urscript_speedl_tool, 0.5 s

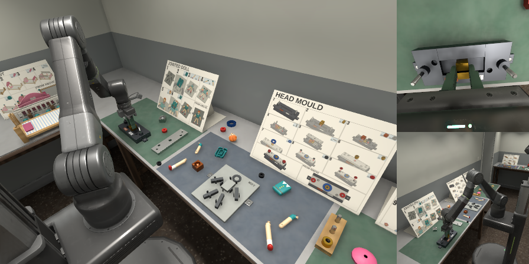R -430 637 948, 0 100 -1, 68 0 -73, 24. Base. Camera 687, -7 60 79, 99 11 0

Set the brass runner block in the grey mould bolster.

speedl(in_tool([0.001, 0.000, 0.018, 0.00, 0.00, 0.00]), a=5)
rq_move(255)
set_base([0.000, 0.000, 0.000])
